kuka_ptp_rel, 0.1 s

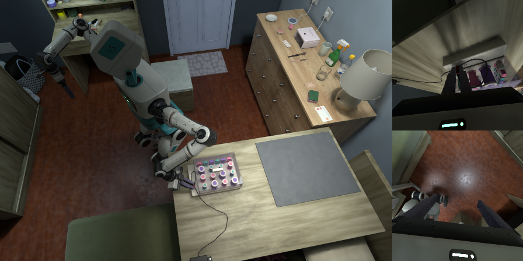R joints -15 124 29 107 -55 90 -150, 381 -356 251, 0 0 -100, 0 -100 0, 128. L joints 28 114 -57 128 -105 92 -22, 140 579 64, -42 46 -78, -74 -67 0, 11. Torso joints 302. Base. Camera 368 903 1375, -32 -39 -86, -77 64 -1

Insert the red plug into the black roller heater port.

L: PTP_REL {A1 -0.20, A2 -0.30, A3 -0.20, A4 -0.12, A5 -0.30, A6 -0.20, A7 0.23}
L: GRIP(0.0)
